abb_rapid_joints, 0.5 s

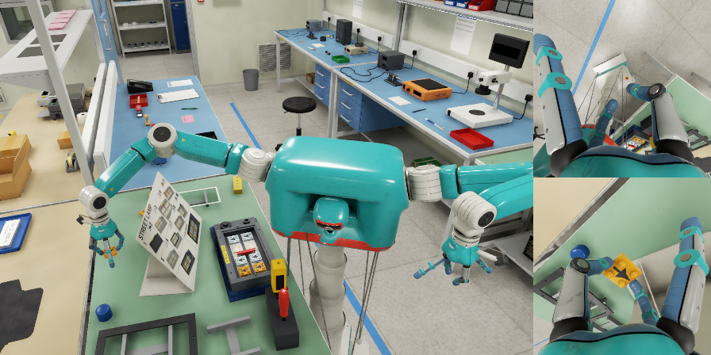R joints 88 105 -119 74 -63 66 25, 310 -718 176, 0 -1 -100, -65 76 -1, 37, tips 0 -26 123, 89 0 114, 0 24 123, -86 0 116. L joints 109 98 -92 134 -66 86 74, 302 339 311, -1 0 -100, 94 34 -1, 22, tips 0 18 123, 95 0 110, 0 -18 124, -96 0 108. Torso joints 529. Base. Camera 1118 85 1071, -81 -24 -53, -27 96 -3
T_ROB_R: MoveAbsJ [88.0,105.5,-118.7,73.9,-63.4,66.3,24.9], vmax, fine, tool0;
T_ROB_R: g_MoveTo 36.7;
T_ROB_R: Set_thumb [0.0,-25.6,122.8];
T_ROB_R: Set_index [88.6,0.0,114.5];
T_ROB_R: Set_middle [0.0,24.5,122.7];
T_ROB_R: Set_ring [-85.9,0.0,116.0];
T_ROB_L: MoveAbsJ [109.2,98.4,-92.3,134.0,-65.9,86.0,74.4], vmax, fine, tool0;
T_ROB_L: g_MoveTo 22.1;
T_ROB_L: Set_thumb [0.0,17.5,123.3];
T_ROB_L: Set_index [94.7,0.0,109.9];
T_ROB_L: Set_middle [0.0,-17.9,123.6];
T_ROB_L: Set_ring [-96.4,0.0,108.3];
Set_torso [529.5];
Set_base [0.0,0.0,0.0];

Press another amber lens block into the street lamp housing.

T_ROB_R: MoveAbsJ [99.2,114.9,-103.3,90.4,-74.4,87.8,9.6], vmax, fine, tool0;
T_ROB_R: g_MoveTo 21.8;
T_ROB_R: Set_thumb [0.0,-22.7,121.9];
T_ROB_R: Set_index [87.7,0.0,114.7];
T_ROB_R: Set_middle [0.0,20.5,120.9];
T_ROB_R: Set_ring [-86.0,0.0,115.9];
T_ROB_L: MoveAbsJ [109.2,98.5,-92.3,134.1,-65.9,86.0,74.4], vmax, fine, tool0;
T_ROB_L: g_MoveTo 22.4;
T_ROB_L: Set_thumb [0.0,16.8,123.3];
T_ROB_L: Set_index [96.8,0.0,107.9];
T_ROB_L: Set_middle [0.0,-18.0,123.7];
T_ROB_L: Set_ring [-95.9,0.0,108.9];
Set_base [0.1,0.0,0.0];
